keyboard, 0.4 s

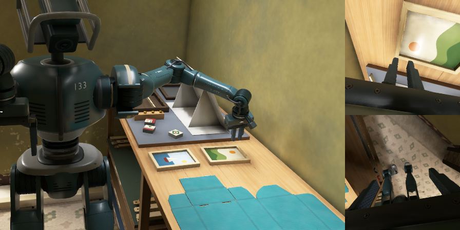R -343 414 709, 0 100 0, -95 0 -30, 110. L 332 658 1389, 8 96 28, -96 14 -22, 20. Base. Camera 1590, 3 38 92, 100 -8 0

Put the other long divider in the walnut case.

L> d34 w90 i3 q6 l1
